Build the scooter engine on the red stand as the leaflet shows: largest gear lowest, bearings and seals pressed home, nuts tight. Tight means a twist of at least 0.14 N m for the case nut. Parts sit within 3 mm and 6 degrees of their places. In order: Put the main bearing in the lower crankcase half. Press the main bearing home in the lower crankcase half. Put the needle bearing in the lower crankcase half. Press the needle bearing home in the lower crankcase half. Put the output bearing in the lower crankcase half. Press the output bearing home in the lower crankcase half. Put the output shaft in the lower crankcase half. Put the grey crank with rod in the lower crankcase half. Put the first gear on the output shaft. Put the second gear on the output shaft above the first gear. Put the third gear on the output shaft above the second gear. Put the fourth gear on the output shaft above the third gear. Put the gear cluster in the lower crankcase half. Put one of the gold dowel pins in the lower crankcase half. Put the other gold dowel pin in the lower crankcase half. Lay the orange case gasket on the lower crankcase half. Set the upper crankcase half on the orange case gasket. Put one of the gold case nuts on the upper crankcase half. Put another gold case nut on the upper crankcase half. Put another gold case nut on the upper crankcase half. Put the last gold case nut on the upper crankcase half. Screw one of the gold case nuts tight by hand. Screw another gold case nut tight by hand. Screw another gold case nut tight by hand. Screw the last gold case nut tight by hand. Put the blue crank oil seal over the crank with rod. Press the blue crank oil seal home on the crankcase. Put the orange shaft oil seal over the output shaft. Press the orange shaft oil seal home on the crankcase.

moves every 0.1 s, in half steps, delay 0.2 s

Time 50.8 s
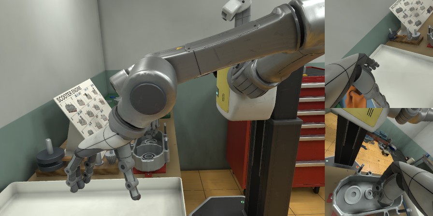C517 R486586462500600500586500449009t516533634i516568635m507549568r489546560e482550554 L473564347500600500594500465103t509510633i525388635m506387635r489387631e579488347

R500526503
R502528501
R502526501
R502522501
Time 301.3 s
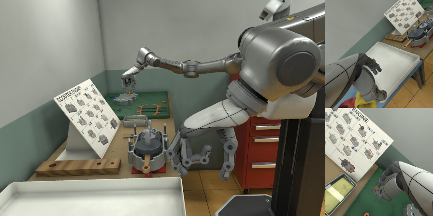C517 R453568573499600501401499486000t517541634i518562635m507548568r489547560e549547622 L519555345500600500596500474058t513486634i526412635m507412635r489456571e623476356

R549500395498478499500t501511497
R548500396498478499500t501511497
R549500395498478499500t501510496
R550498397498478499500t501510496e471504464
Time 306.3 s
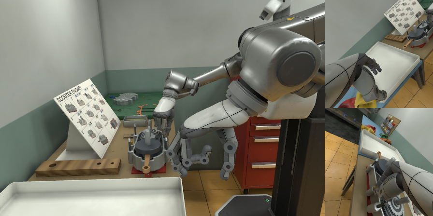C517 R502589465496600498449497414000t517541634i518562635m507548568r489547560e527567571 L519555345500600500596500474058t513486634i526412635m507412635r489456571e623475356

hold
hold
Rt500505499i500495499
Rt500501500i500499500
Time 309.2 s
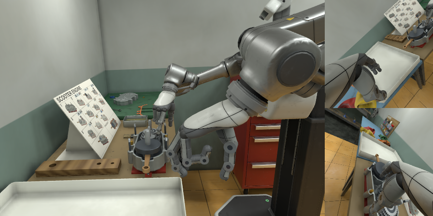C517 R502582465496600498449496414068t509494634i516609635m507547580r489543571e525562571 L519555345500600500596500474058t513486634i526412635m507412635r489456571e623475356

hold
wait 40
R502478507500496500500t501505501i500492502
R501462514500490500500t501508501i499489502
R501460530500488500500t502510501i500488501
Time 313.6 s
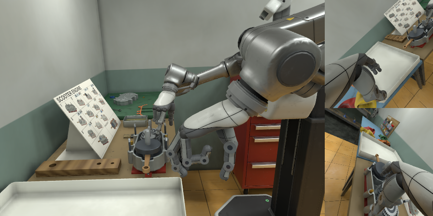C517 R502581465496600498450497414071t509491633i517610635m507547580r489543571e525561571 L519555345500600500596500474058t513486634i526412635m507412635r489456571e623475356

R499470547501484498500t502510500i500490499
R500482555501474498500t502509499i500491496
R497492558503466497500t502509496i500491493
R496498571503466497500t502509493i500491491
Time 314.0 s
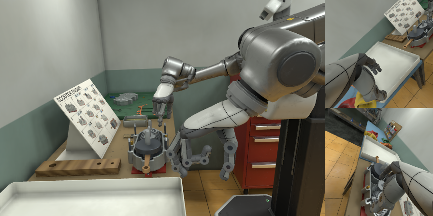C517 R502574473497600498462497408049t511505634i516594634m507547580r489543571e525556579 L519555345500600500596500474058t513486634i526412635m507412635r489456571e623475356

R496498584503468497500t502509491i500491492
R496500592503468497500t502509492
R496500592503468497500t502509495i500496498
R495498591503468497500t500501498i500497500
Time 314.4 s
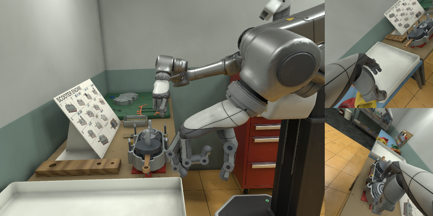C517 R501574489499600500485499401030t514517624i516582624m507547580r489543571e530552594 L519555345500600500596500474058t513486634i526412635m507412635r489456571e623475356

R495498591503468497500t500499500i501497500
R495500591503468497500t500499500i500498500
R495500591503468497500t500502500
R496500592503468497500t501504500
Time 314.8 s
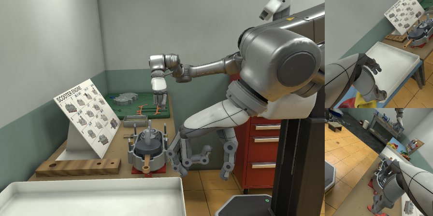C517 R500574506500600500505500400027t514519623i517579624m507547580r489543571e534550603 L519555345500600500596500474058t513486634i526412635m507412635r489456571e623475356

R495500594504468495500
R495500594504470495500t500501499i500498499
R495500591503470497500t500501500i500499500
R495500591504468498500t500501500
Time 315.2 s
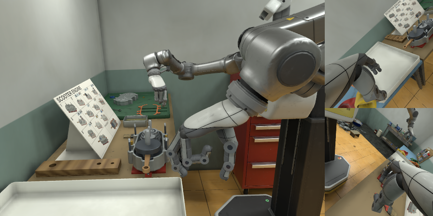C517 R499574525501600501528501404023t515523622i517578624m507547580r489543571e540547612 L519555345500600500596500474058t513486634i526412635m507412635r489456571e623475356

R496500592505468497500i500501500
R496500592505468497500
R496500592503468497500
R495500591503468497500e508470515
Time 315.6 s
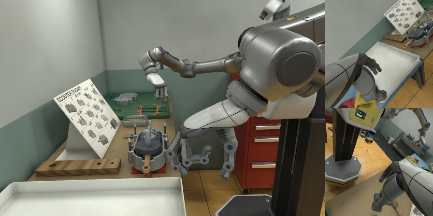C517 R498574543502600503549502413022t515524622i517577623m507547580r489543571e544545617 L519555345500600500596500474058t513486634i526412635m507412635r489456571e623475356

R495500594505468497500e510446519
R495498594505468497500e510430519
R496500592504468498500e507428514 Le494502498
R495500591504468498500e505432510 Le494504500
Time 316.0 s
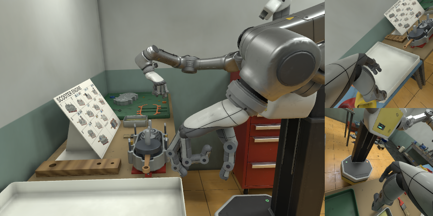C517 R497574565502600505570502429022t515524622i517578623m507547580r489543571e547535623 L519555345500600500597500474058t513486634i526412635m507412635r489456571e623475356

R496498590504468498500e503434503
R498498591504470498500e504440501
R496498592504470498500e504446498
R496498590504468498500e500456494
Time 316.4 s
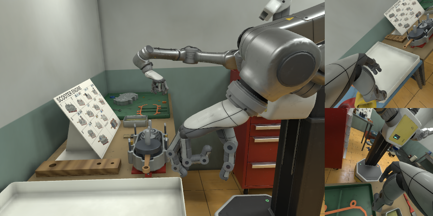C517 R496575584502600507584502446022t515524622i517578623m507547580r489543571e549521625 L519555345500600500597500474058t513486634i526412635m507412635r489456571e623475356

R497500582504468498500e498468493
R497498558506468500500e494472489
R498500536506468500500e489474485
R500504534504468498500e489476485
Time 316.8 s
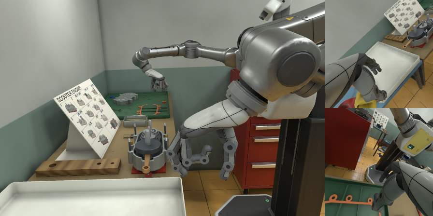C517 R495575600501600508594501467022t515524622i517578623m507547580r489543571e550513624 L519555346500600500596500474058t513486634i526412635m507412635r489456571e623475356

R499512547504472498500e492478488
R498530557504476498500e494484489
R500546555503478500500e489496491
R498552538503482500500e491508492
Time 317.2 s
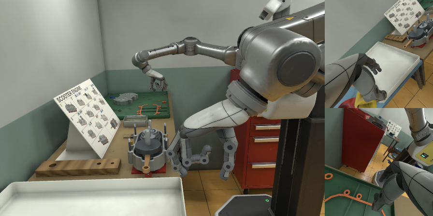C517 R494578609501599511599500487022t515524622i517578623m507547580r489543571e549508622 L519555345500600500596500474058t513486634i526412635m507412635r489456571e623475356

R501550520503486500500e490518494
R502538507502490501500
R502524501502494501500
R503512500
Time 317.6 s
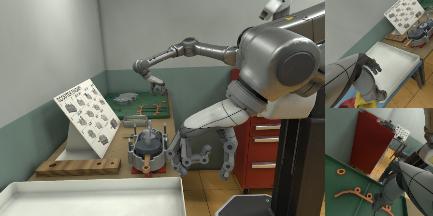C517 R494588615500599512600500498022t515524622i517578623m507547580r489543571e548510621 L519555345500600500596500474058t513486634i526412635m507412635r489456571e623475356

R503504500500498500500
hold
hold
hold
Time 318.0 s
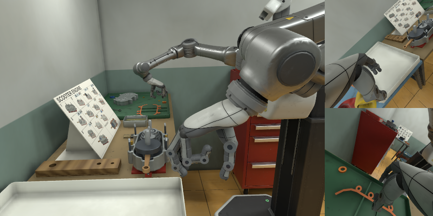C517 R494590614500599512600500500022t515524622i517578623m507547580r489543571e547511621 L519555345500600500596500474058t513486634i526412635m507412635r489456571e623475356

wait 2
R500512500
R498528499
R497544497
R497550497
R500548497
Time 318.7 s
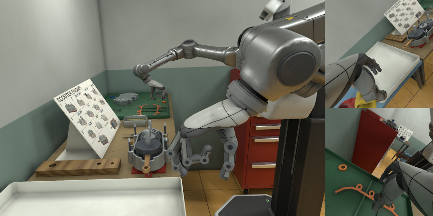C517 R493595614500599512600500499022t515524622i517578623m507547580r489543571e546514620 L519555345500600500596500474058t513486634i526412635m507412635r489456571e623475356

R501544498
R503536500e489518491
R503530500e488512489
R502520501e492512493
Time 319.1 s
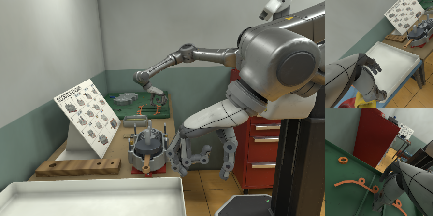C517 R493605614500599512600500499022t515524622i517578623m507547580r489543571e544520619 L519555345500600500596500474058t513486634i526412635m507412635r489456571e623475356

R502512501e495512496
R502506501e495508496
hold
hold
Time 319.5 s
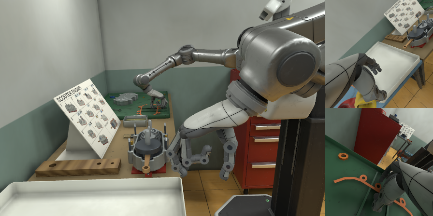C517 R493608614500599512600500499022t515524622i517578623m507547580r489543571e543521619 L519555345500600500596500474058t513486634i526412635m507412635r489456571e623475356

Rt500502500i500499500
Rt501505500i501495500
hold
Rt501505500i501495500
Rt501505500i500496500
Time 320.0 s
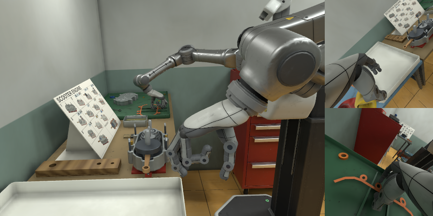C517 R493608614500599512600500499018t516527622i518575623m507547580r489543571e543521619 L519555345500600500596500474058t513486634i526412635m507412635r489456571e623475356

Rt501505500i500496500
Rt501505500i500496500
Rt500502499i500498499
Rt500504498i501496498m500500497r500500497
